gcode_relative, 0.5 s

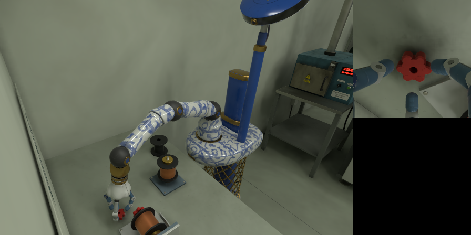R 722 160 43, 17 4 -98, -42 91 -3, 53, tips 0 -34 147, 30 18 147, -29 17 147. Base. Camera 888 740 796, -53 -69 -49, -80 61 2

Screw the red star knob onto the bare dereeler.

G91 G1 X-1.0 Y-1.0 Z-19.6 A0.0 B0.0 C0.3 S22.8
M100 (thumb) 0.0 6.4 0.0
M100 (index) -7.5 -5.0 -0.3
M100 (middle) 5.1 -3.3 0.0
